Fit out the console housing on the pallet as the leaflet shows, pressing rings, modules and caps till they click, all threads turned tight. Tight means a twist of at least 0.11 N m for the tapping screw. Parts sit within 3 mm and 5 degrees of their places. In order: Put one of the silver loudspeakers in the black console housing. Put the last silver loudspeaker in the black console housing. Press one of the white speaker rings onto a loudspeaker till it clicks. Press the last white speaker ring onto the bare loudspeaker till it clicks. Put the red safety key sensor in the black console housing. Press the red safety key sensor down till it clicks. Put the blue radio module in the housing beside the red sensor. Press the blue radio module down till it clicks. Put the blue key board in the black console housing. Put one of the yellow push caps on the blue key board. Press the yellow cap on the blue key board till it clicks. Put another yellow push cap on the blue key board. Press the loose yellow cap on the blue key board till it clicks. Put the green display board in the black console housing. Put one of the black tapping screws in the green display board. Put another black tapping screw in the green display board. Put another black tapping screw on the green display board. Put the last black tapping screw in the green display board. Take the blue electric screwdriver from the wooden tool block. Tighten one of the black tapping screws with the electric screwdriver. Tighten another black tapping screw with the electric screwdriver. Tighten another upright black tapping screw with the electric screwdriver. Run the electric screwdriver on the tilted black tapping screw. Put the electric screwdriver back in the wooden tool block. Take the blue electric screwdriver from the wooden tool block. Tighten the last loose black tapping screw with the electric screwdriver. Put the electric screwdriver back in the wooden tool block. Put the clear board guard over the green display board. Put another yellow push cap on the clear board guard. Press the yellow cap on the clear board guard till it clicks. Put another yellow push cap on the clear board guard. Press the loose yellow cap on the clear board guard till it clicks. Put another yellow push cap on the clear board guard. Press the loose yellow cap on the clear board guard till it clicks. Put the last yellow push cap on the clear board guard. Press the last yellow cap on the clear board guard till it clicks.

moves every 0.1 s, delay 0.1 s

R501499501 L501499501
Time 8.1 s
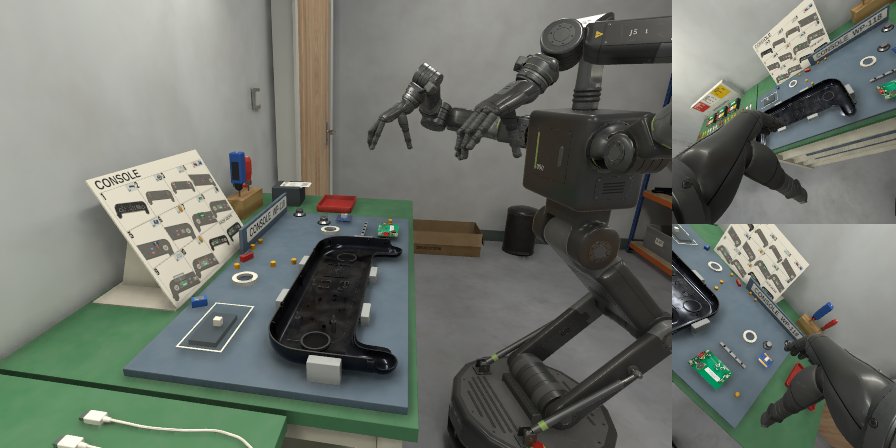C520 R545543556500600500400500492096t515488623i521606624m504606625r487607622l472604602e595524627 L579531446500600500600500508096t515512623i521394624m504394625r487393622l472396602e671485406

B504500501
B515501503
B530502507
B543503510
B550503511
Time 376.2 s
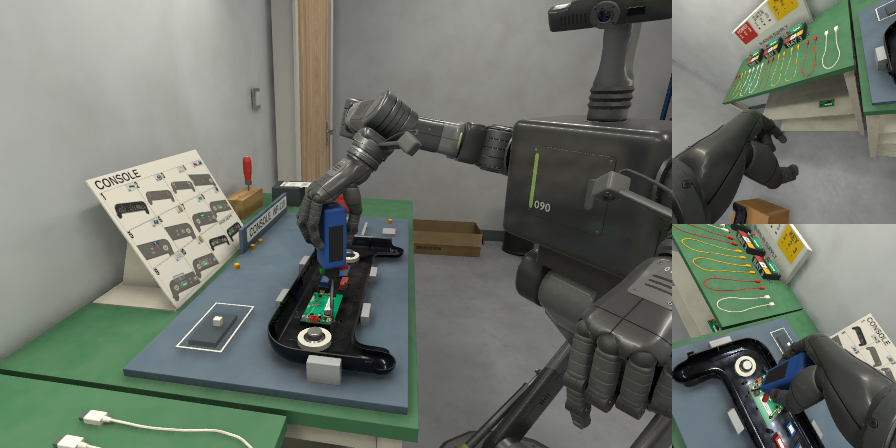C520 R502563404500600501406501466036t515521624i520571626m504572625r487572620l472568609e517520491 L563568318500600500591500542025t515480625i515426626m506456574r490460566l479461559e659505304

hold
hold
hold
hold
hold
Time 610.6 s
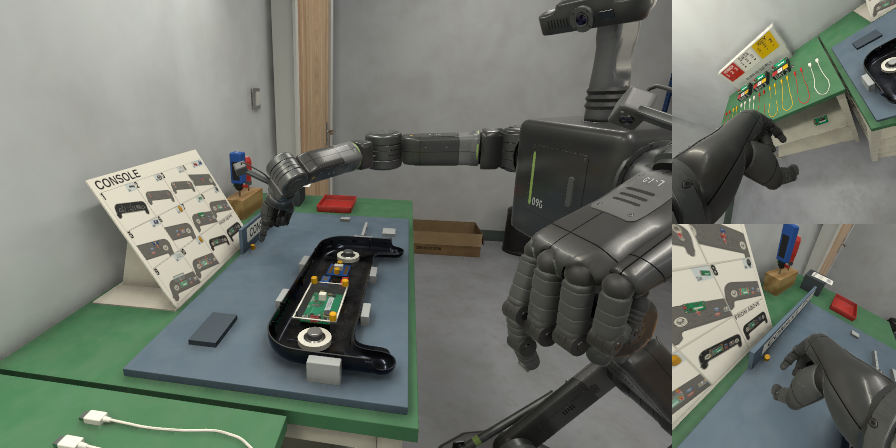C520 R456590487468595502501498600014t515526624i515568626m506544574r490540566l479539560e534539508 L546548309500600500599500512025t515481624i515426625m506457574r490460566l479461559e632543295

R485510530499513502500
R489514516500507501500
R494511506
hold
hold
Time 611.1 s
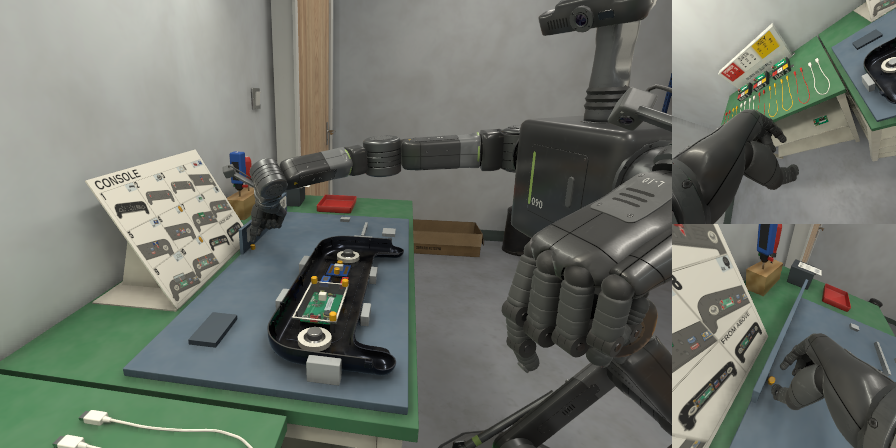C520 R449595497467594506517500598014t515526624i515568626m506544574r490540566l479539560e533542501 L546548309500600500599500512025t515481624i515426625m506457574r490460566l479461559e632543295

hold
hold
hold
R499505501
R497511501
R496514502
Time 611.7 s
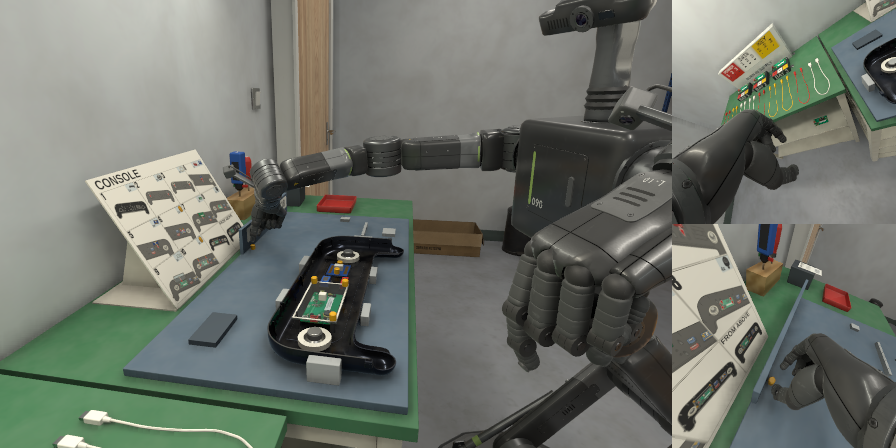C520 R449596497466594506517500598014t515526624i515568626m506544574r490540566l479539560e533542501 L546548309500600500599500512025t515481624i515426625m506457574r490460566l479461559e632543295

R496513502
R497510502
R498507501499499501500
R499503501
hold
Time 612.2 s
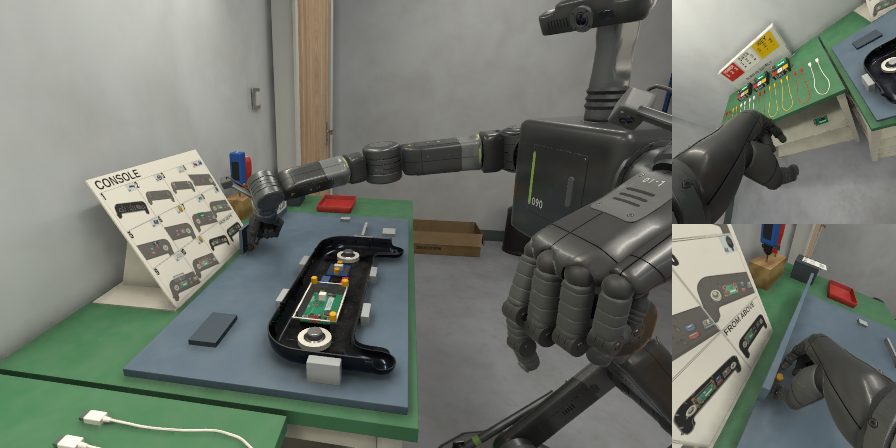C520 R447602498466594506517500599014t515526624i515568626m506544574r490540566l479539560e532546497 L546548309500600500599500512025t515481624i515426625m506457574r490460566l479461559e632543295

hold
Rt501502500i500498500
Rt501504500i500495500
Rt500504500
Rt500504500i500494500
Rt500504500i501493500
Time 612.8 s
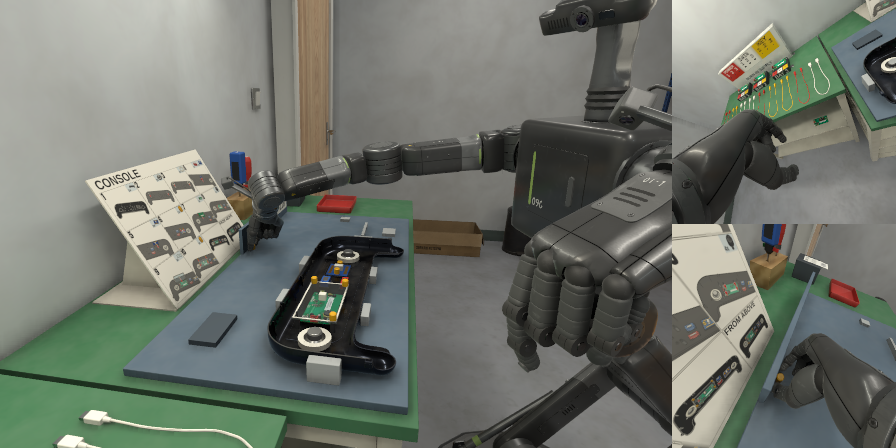C520 R447602498466594505517500599009t515530624i515564626m506544574r490540566l479539560e533546497 L546548309500600500599500512025t515481624i515426625m506457574r490460566l479461559e632543295

Ri501493499
Rt500504500i501492499
Rt500504500i501494500
Rt500503499i500496499m500500499
Rt500507498i501492497m500500497r500500498l500500498
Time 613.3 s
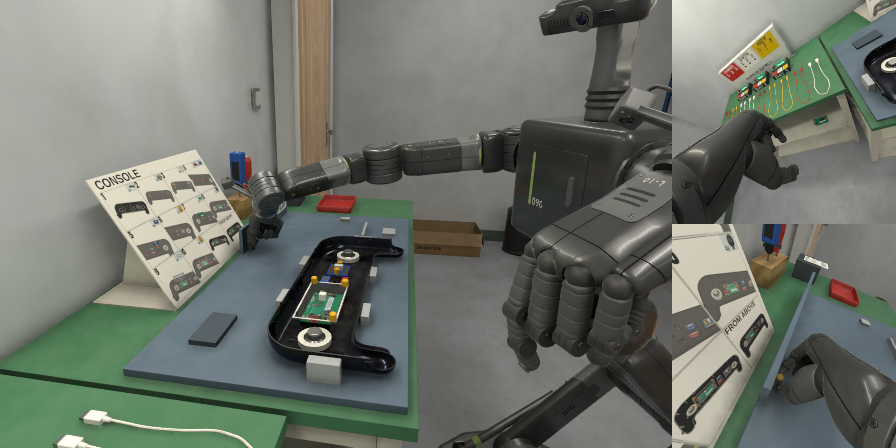C520 R447602498466594505516500599002t515533625i516558626m506544574r490540566l479539560e533546497 L546548309500600500599500512025t515481624i515426625m506457574r490460566l479461559e632543295

Rt501509497i501491496r500500497l501500497
Rt501506498i501495498m500500497r500500497
Rt500505499i500497499m500500497r500500497l501501497
Rm500500497r500500497
Rt500504499m500500497
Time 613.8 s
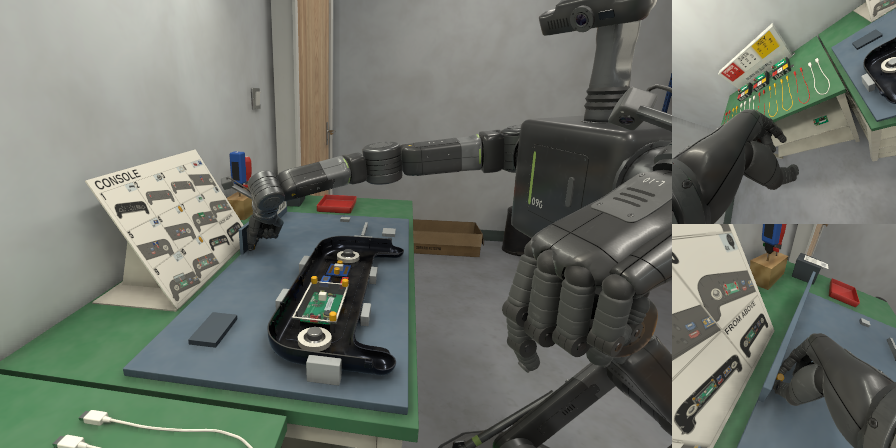C520 R447602498466594505516501599002t515533624i516557626m506544570r490540562l479539556e533546497 L546548309500600500599500512025t515481624i515426625m506457574r490460566l479461559e632543295

Ri501496498r500501498l500501499
R503495499
R508486493500498500500
R513482480500493500500
R519485464500488500500
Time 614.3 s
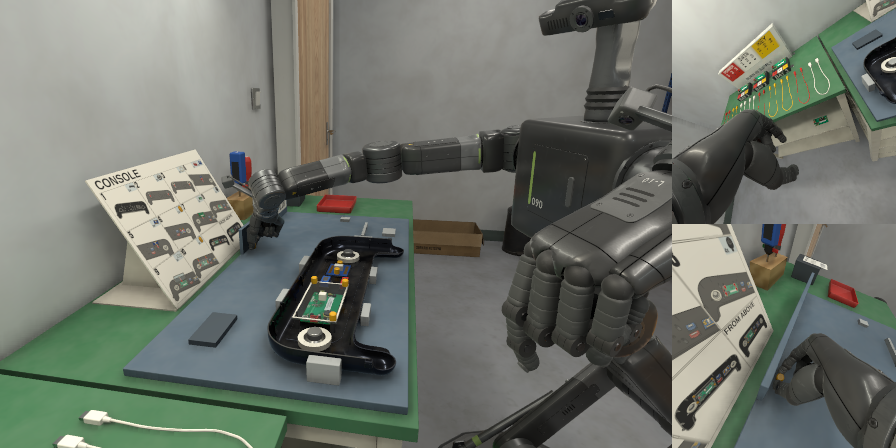C520 R448600496466594505516500599002t515533624i516557625m506544568r490541560l479541554e533545499 L546548309500600500599500512025t515481624i515426625m506457574r490460566l479461559e632543295

R523490451500484500500t500506498i500495499m500500499l500500499
R524492446500482500500t501507498i501494499m500500498r500501499
R523493445499482500500t501508498i501492498m500500497r500501498l500500498
R523493446499482500500t501508498i502491497
R523492446500482500500t501507498i501492497m500501498r499501498l500501498
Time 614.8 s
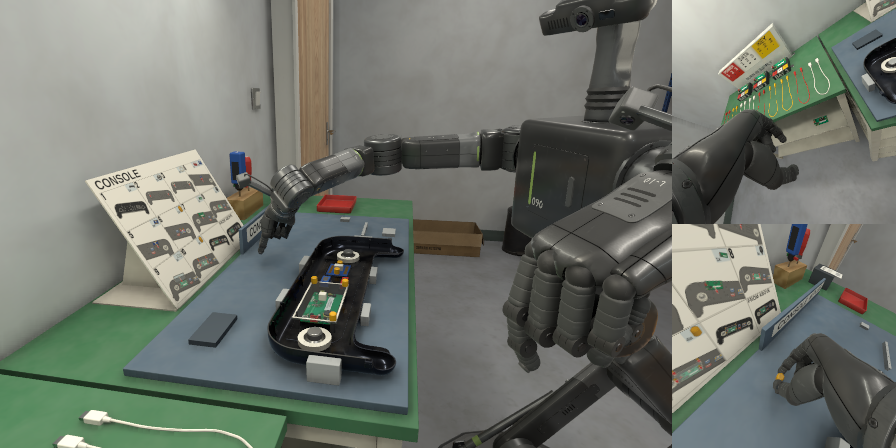C520 R458595473465594496490500599002t515534624i516557626m507544566r490542559l478541553e533542504 L546548309500600500599500512025t515481624i515426625m506457574r490460566l479461559e632543295

R523492447500482500500t500504499i500496499l500500499e497500486
R523492446500482500500m500500501r500500501l500500501
R523493445500482499500m500499502
R523492445500482500500t501504499r500499502l501499502
R523492446500483500500
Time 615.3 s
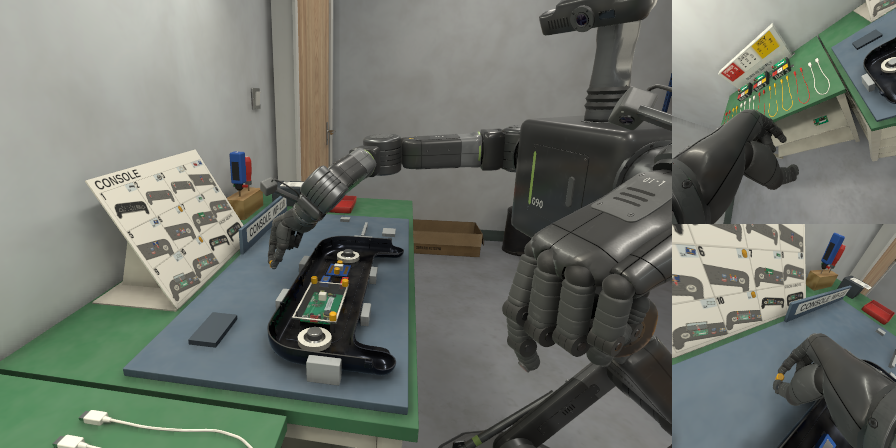C520 R470592445468594486459500591002t515534624i516558626m507544565r490542558l478541553e532540497 L546548309500600500599500512025t515481624i515426625m506457574r490460566l479461559e632543295

R523492446500482500500
R523492446499482500500
R523492446499482500500
R522492447500482500500
R518498456500485500500
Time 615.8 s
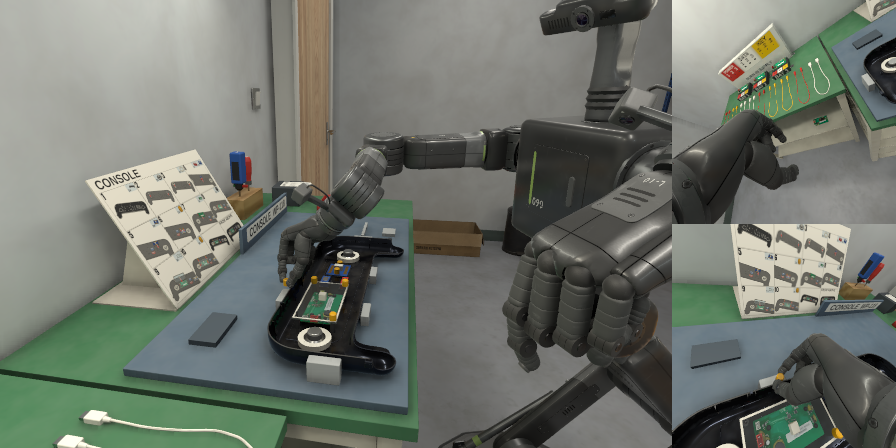C520 R481588417474594477434500575002t515534624i516558626m507544566r490542559l479540554e531538485 L546548309500600500599500512025t515481624i515426625m506457574r490460566l479461559e632543295

R512509473500491500500
R506513487499496500500
R502508497
hold
hold
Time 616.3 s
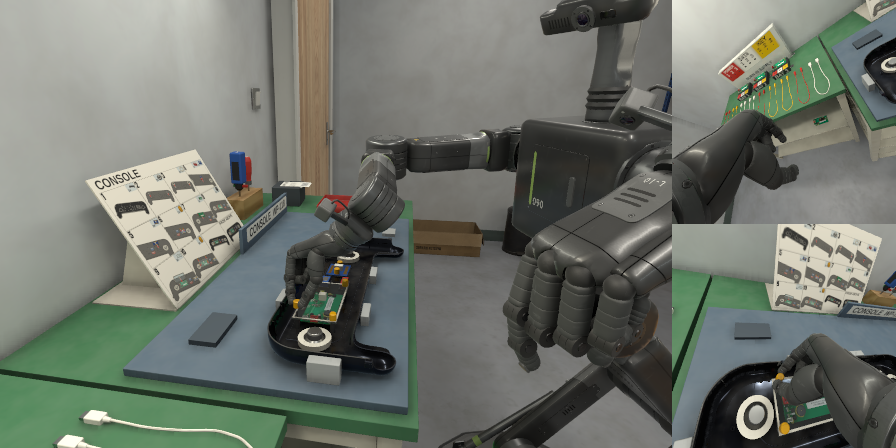C520 R486591403478594474423500564002t515534624i516558626m507544566r490542559l479540554e532539477 L546548309500600500599500512025t515481624i515426625m506457574r490460566l479461559e632543295

hold
hold
R501501501
R501504501499500500500
R500504501
R500503501
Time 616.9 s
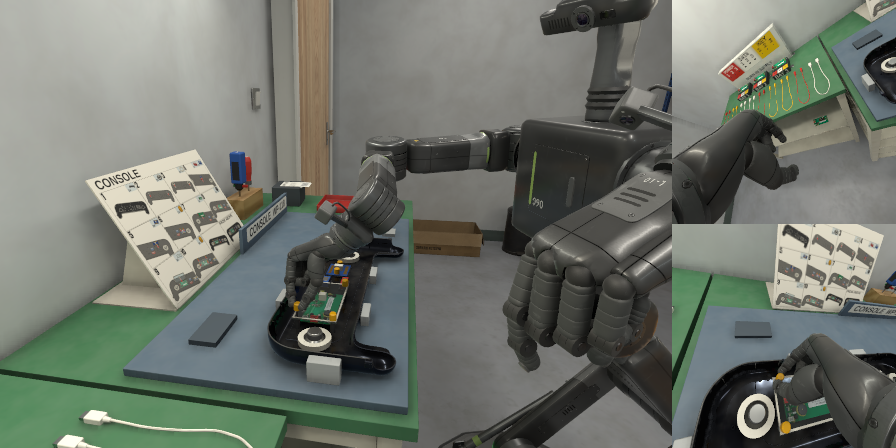C520 R486592403478594473423500564002t515534624i516558626m507544566r490542559l479540554e532540477 L546548309500600500599500512025t515481624i515426625m506457574r490460566l479461559e632543295

hold
R501501501
hold
hold
hold
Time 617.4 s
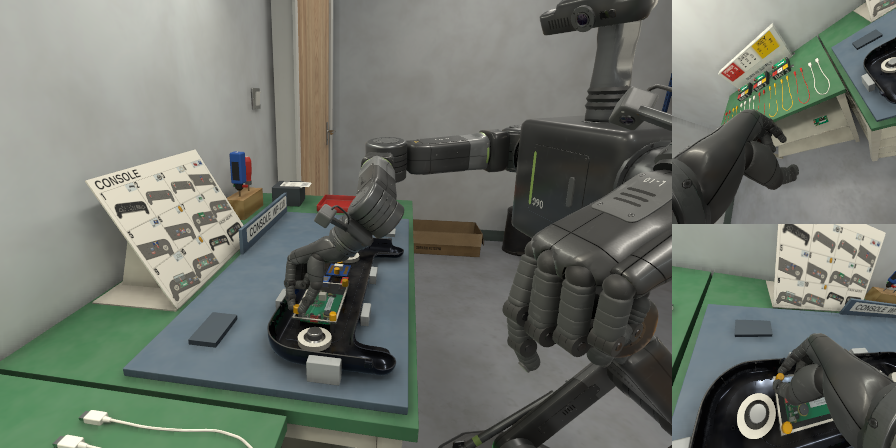C520 R486593403478594473423500564002t515534624i516558626m507544566r490542559l479540554e532541477 L546548309500600500599500512025t515481624i515426625m506457574r490460566l479461559e632543295

Rt499504499i501495498m500500501
hold
hold
hold
R501501501t501506498i501494498
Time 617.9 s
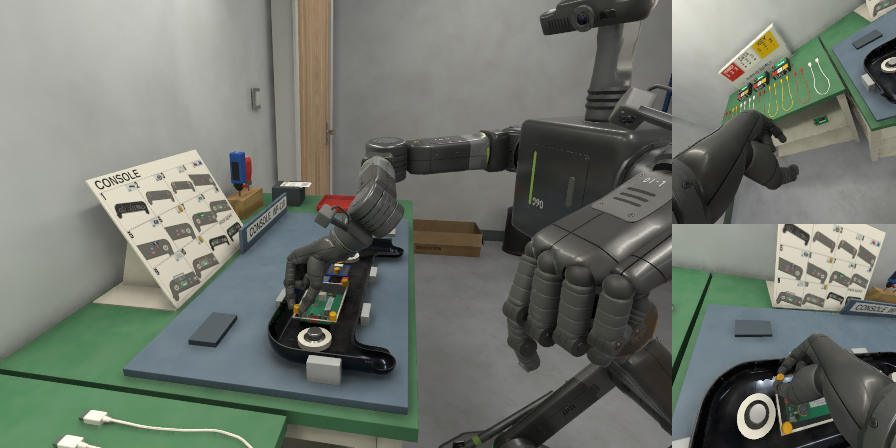C520 R486593403478594473423500564002t514533624i516557625m507544567r490542559l479540554e532541477 L546548309500600500599500512025t515481624i515426625m506457574r490460566l479461559e632543295

R501503501i501495498
R501503501t500502500i500498500
Rt500499500i500501500
Rt500498500i500501500
Rt500498500i500502500
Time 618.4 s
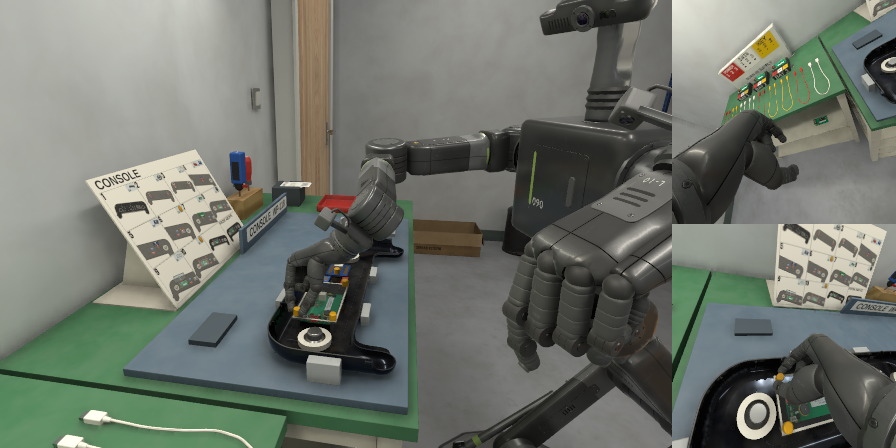C520 R486595403478594473423500564004t515533624i516558626m507544567r490542559l479540554e532541477 L546548309500600500599500512025t515481624i515426625m506457574r490460566l479461559e632543295

Rt500497500i500502500
Rt500496500i499504500
Rt500498500i499505500m500500502r500500502l500500502
Rm500501503r500500503l500500503
Rm500501504r500501503l500500503
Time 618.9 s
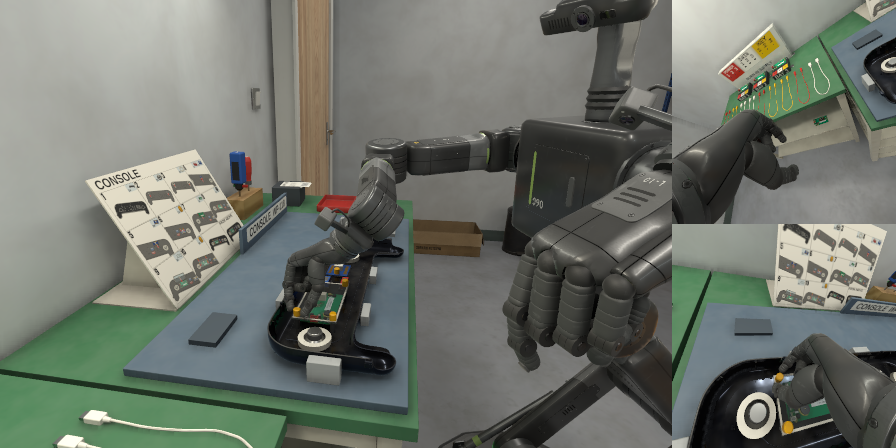C520 R486595403478594473423500564010t514529624i515563625m507544568r490542560l478540555e532541477 L546548309500600500599500512025t515481624i515426625m506457574r490460566l479461559e632543295

Rm500500502r500500502
R501494501m499500502r500500502l500500502
R501489501m499500502
R500486501r500500502
R500487501t500502500i500496500m500499503r500498502l501499502
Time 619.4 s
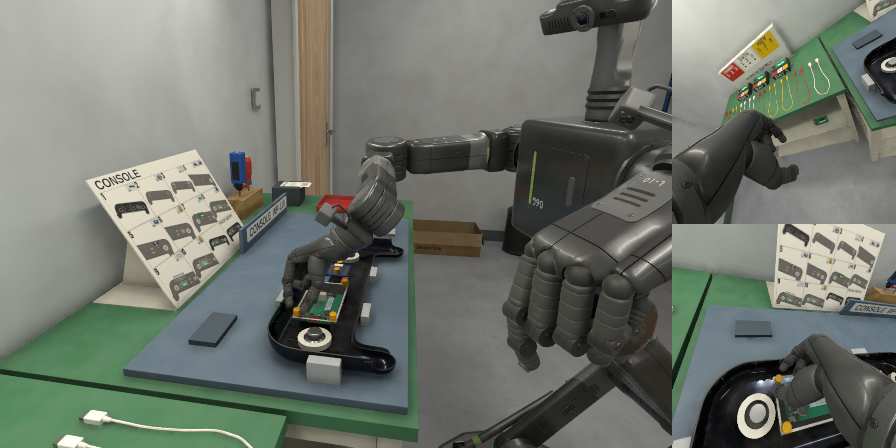C520 R486592403477593473423500564011t515529624i515565626m506545572r490542564l478540558e532540477 L546548309500600500599500512025t515481624i515426625m506457574r490460566l479461559e632543295

R500492500504500496500t500505500i500494500
R500497499509500493500i500494500r500499501
R499499498512499490500t501504500i501494500
R499500498514500489500t501504500i501494500
R499500499513500489500t500504500i501494500
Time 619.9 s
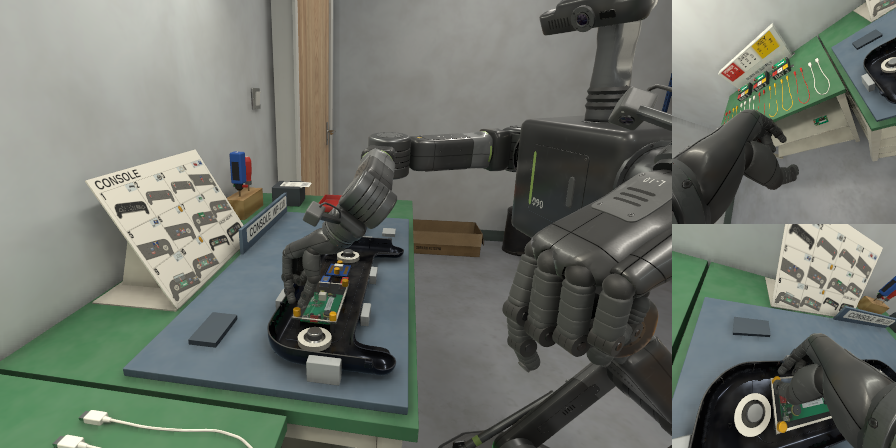C520 R486590403488598484423501564001t515534624i516557626m506544574r490540566l479539560e533537472 L546548309500600500599500512025t515481624i515426625m506457574r490460566l479461559e632543295

R500500499511500491500t500504500i501494499
R500499500508500494500t500504500
R500499500505500496500t500504500
R500499501503500498500t500505500i500499500
Rt500503499i500498499
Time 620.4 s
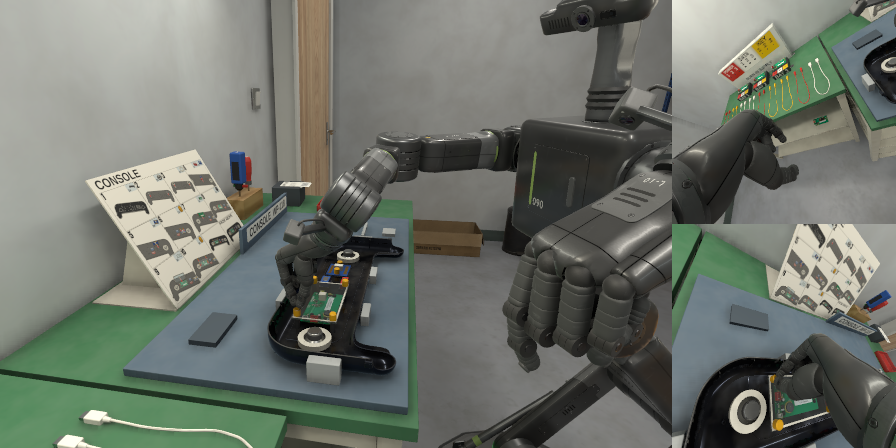C520 R486591402500600500423501564000t515539625i517552626m506544574r490540566l479539560e536536460 L546548309500600500599500512025t515481624i515426625m506457574r490460566l479461559e632543295

Rt501509497i502490497m500500498r500500498l500500498
Rt501505498i501494498m500500497r500500497
Rm500500497r500500497l501500497
R501500501m500500497r500500497
R501504501t500504499i500499500r500501499l500501499
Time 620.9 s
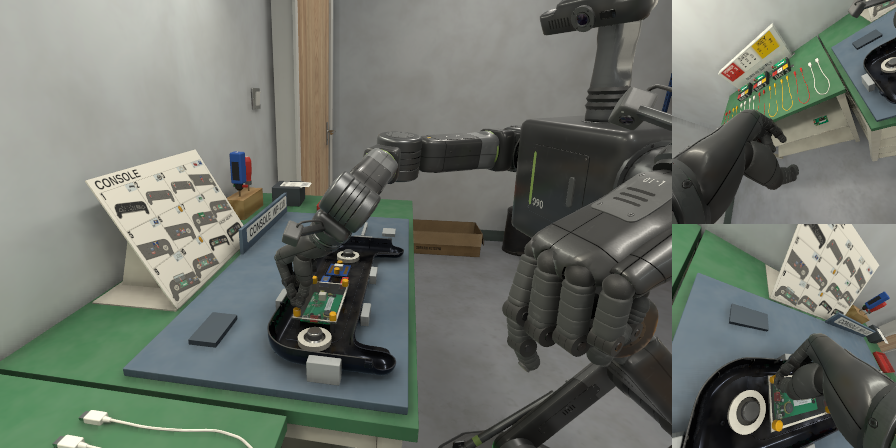C520 R486591402500600500423500564000t515539625i517549625m506544571r490540563l479539557e536536459 L546548309500600500599500512025t515481624i515426625m506457574r490460566l479461559e632543295

R501509501i500501500m500500501r500500501
R501511501r500500502l500500501
R501512501t501510497i501492497r500500501
R501514501m500500499r500500499
R501515501t501511497i501492497l500500499
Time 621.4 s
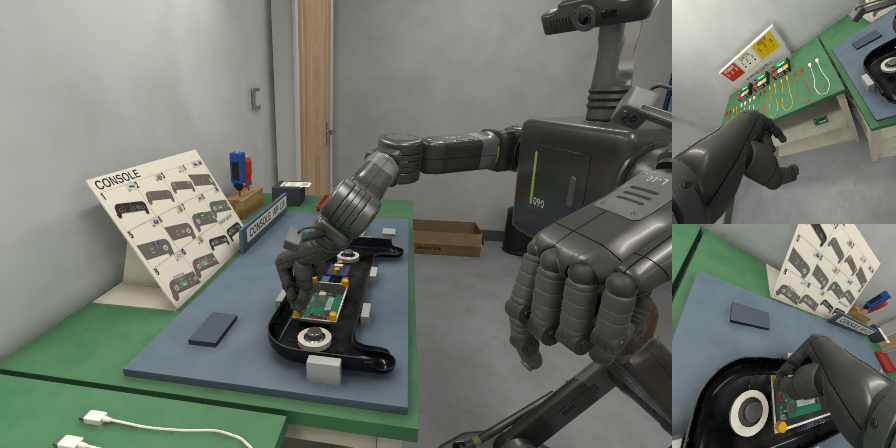C520 R486593402499600500423499564000t515539625i517549625m506544572r490540564l479539557e536537459 L546548309500600500599500512025t515481624i515426625m506457574r490460566l479461559e632543295

Rm500500498
hold
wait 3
R501509501
R501504501
R501498501
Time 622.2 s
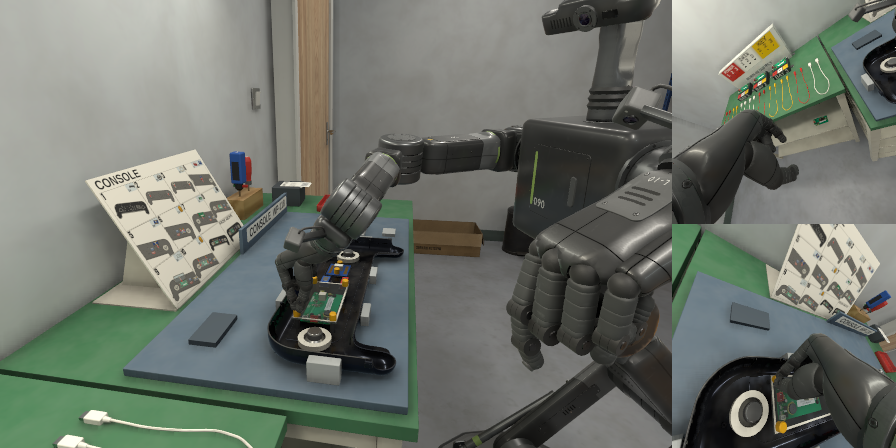C520 R486593402499600500423499564000t514539625i517549625m506544570r490540562l478539556e536537459 L546548309500600500599500512025t515481624i515426625m506457574r490460566l479461559e632543295

R502492502t501508498i501494498r500501499e500499502
R503486507500498500500t501503499i500501500m500500501r500500501l500500501
R505482516500496500500t500499499i499505501m500500503r500500502l500500502
R509483532500493500500t501494499i499510501m500500504
R514485546500489500500t501489500i498515501r500500502
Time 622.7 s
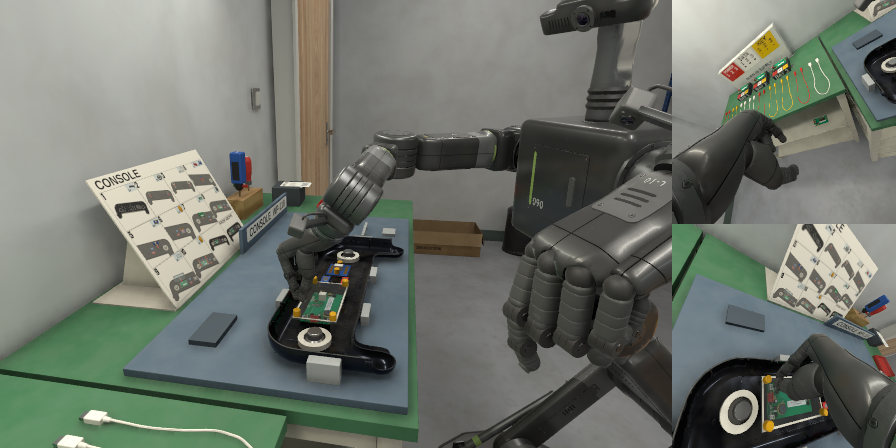C520 R487588406500600500421500561000t514537625i517550625m506544572r490540564l478539558e535535463 L546548309500600500599500512025t515481624i515426625m506457574r490460566l479461559e632543295

R516487555500487500500t500485500i498517500r500500502l501500501
R516487555500487499500t500484500i499518500
R517488555500487499500t500490500
R517487554500486499500t500497500
R516487555500486500500
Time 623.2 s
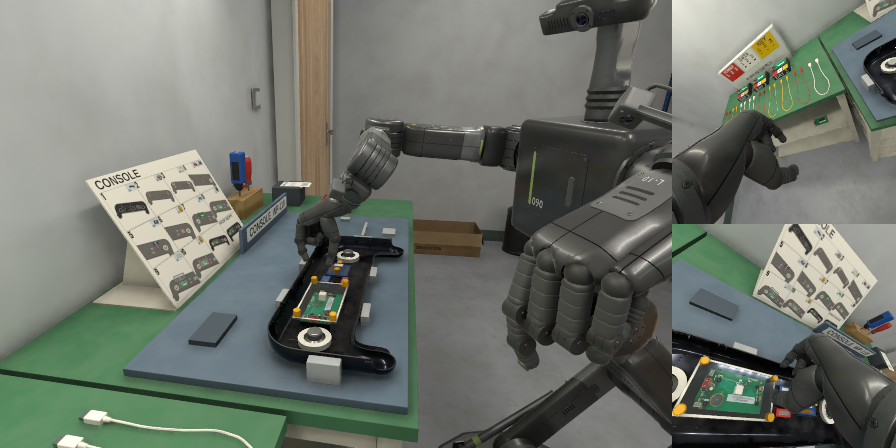C520 R495582432500600500409500542025t515518625i515573626m506544574r490540566l479539559e532530496 L546548309500600500599500512025t515481624i515426625m506457574r490460566l479461559e632543295

R516487556500486500500
R516487555500487499500
R516488555500487499500
R516488554500487499500
R516487555500486500500
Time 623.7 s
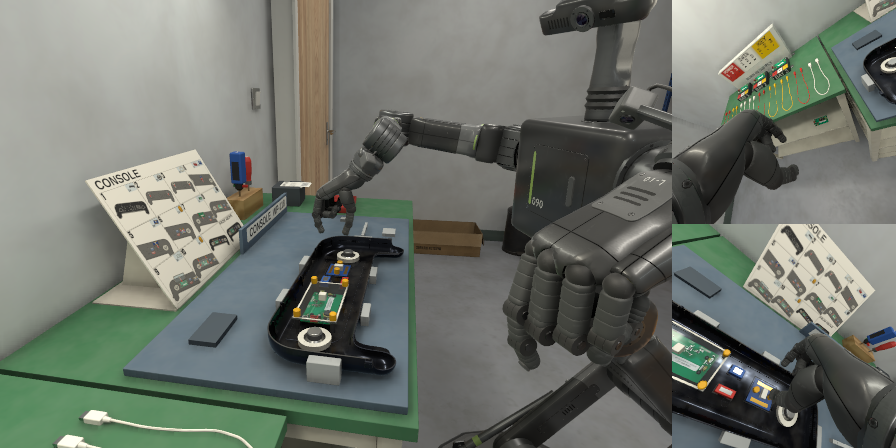C520 R502576459500600500402500520025t515519625i515574626m506544574r490540566l479539559e543527529 L546548309500600500599500512025t515481624i515426625m506457574r490460566l479461559e632543295

R516487555500486500500
R516488555500487500500
R515488554500487499500
R514489551500488499500
R511491542500490500500
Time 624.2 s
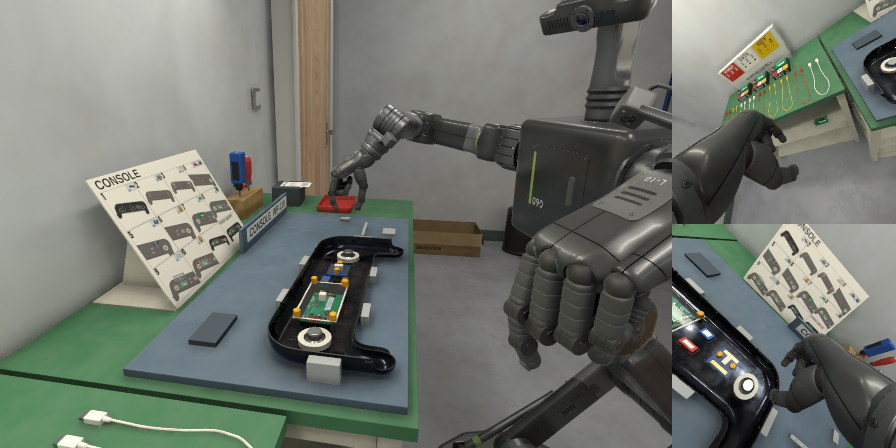C520 R510570486500600500400500497025t515519625i515574626m506544574r490540566l479539559e569529556 L546548309500600500599500512025t515481624i515426625m506457574r490460566l479461559e632543295

R509493530501493500500
R504496516501496500500
hold
hold
hold
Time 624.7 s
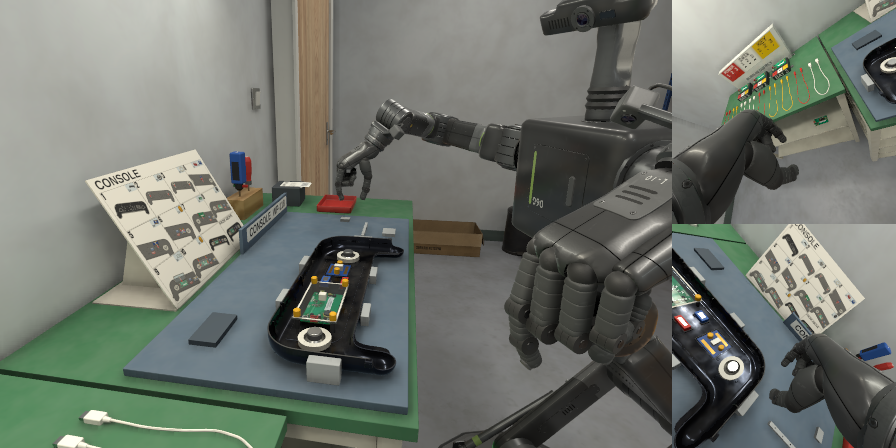C520 R513567497500600500401500488025t515519625i515574626m506544574r490540566l479539559e583531563 L546548309500600500599500512025t515481624i515426625m506457574r490460566l479461559e632543295

R500500500
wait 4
R499500500
R499501500
R499501500
hold
hold
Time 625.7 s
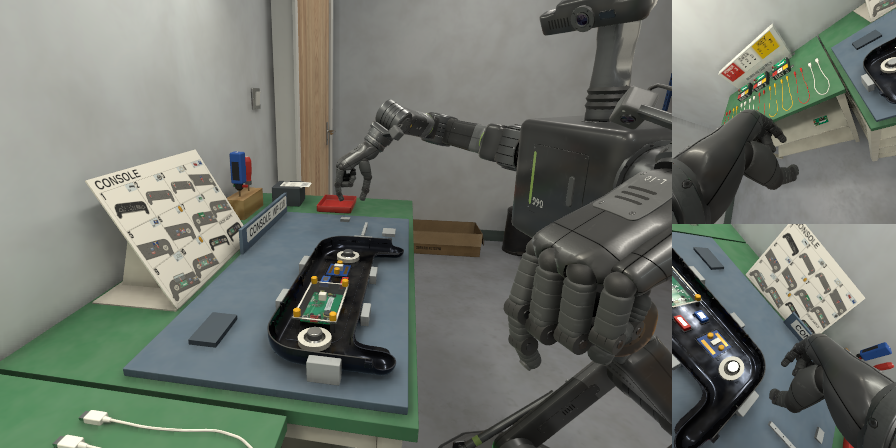C520 R513568496500600501401500488025t515519625i515574626m506544574r490540566l479539559e583531563 L546548309500600500599500512025t515481624i515426625m506457574r490460566l479461559e632543295

hold
hold
hold
hold
hold
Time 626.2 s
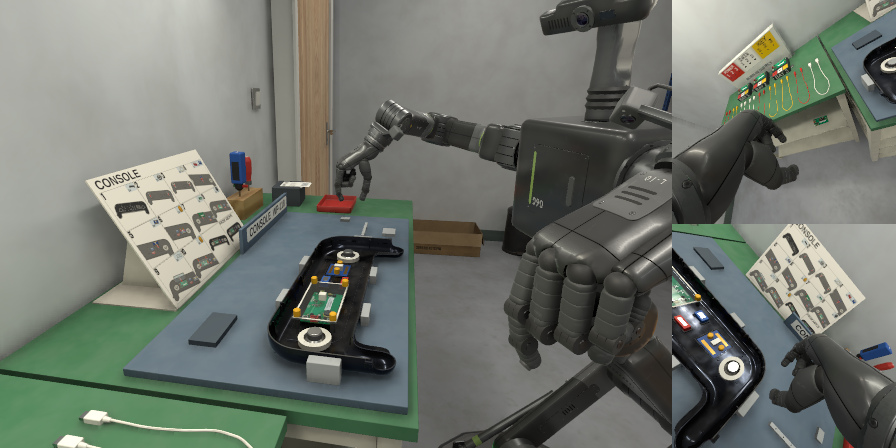C520 R513568496500600501401500488025t515519625i515574626m506544574r490540566l479539559e583531563 L546548309500600500599500512025t515481624i515426625m506457574r490460566l479461559e632543295

hold
hold
hold
hold
hold
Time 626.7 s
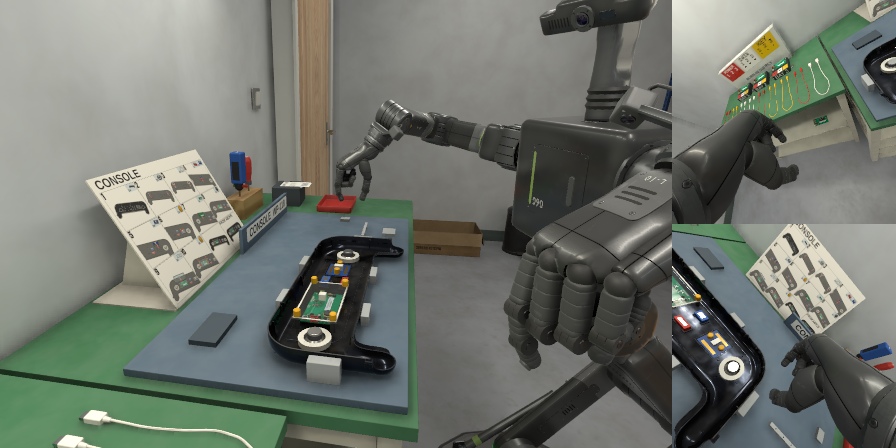C520 R513568496500600501401500488025t515519625i515574626m506544574r490540566l479539559e583531563 L546548309500600500599500512025t515481624i515426625m506457574r490460566l479461559e632543295

done
